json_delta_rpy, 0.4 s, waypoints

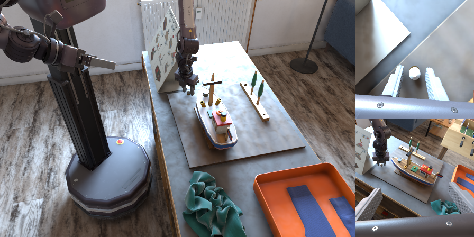R 407 -177 483, 34 79 -52, 94 -21 28, 110. L 372 326 33, 0 20 -98, 100 0 0, 36. Base. Camera 1011 -621 945, -43 58 -69, 81 59 -1

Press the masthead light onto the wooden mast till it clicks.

{"right": {"position": {"x": -0.1, "y": -0.1, "z": -0.2}}, "left": {"position": {"x": -0.2, "y": 0.7, "z": -4.6}, "rotation": {"roll": 0.1, "pitch": -0.2, "yaw": 0.0}, "grip": 0.00}}
